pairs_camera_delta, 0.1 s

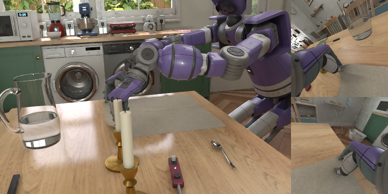R -150 16 1169, -15 99 -3, -86 -12 49, 18, tips 15 24 124, 15 71 126, 7 44 74, -10 40 66. L -84 77 833, -4 98 21, 65 -13 75, 0, tips 15 -39 125, 16 -52 126, 7 -45 63, -10 -43 56. Camera 375, -4 -95 -30

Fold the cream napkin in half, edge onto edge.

R: position x=-6 y=-1 z=+4 grip=+1 thumb thumb_x=+0 thumb_y=+0 thumb_z=+0 index index_x=+0 index_y=+1 index_z=+0 middle middle_x=+0 middle_y=+0 middle_z=+0 ring ring_x=+0 ring_y=+0 ring_z=+0 | L: position x=+0 y=+0 z=+0 grip=+1 thumb thumb_x=+1 thumb_y=-12 thumb_z=-4 index index_x=+2 index_y=+10 index_z=-3 middle middle_x=+0 middle_y=+0 middle_z=+0 ring ring_x=+0 ring_y=+0 ring_z=+0
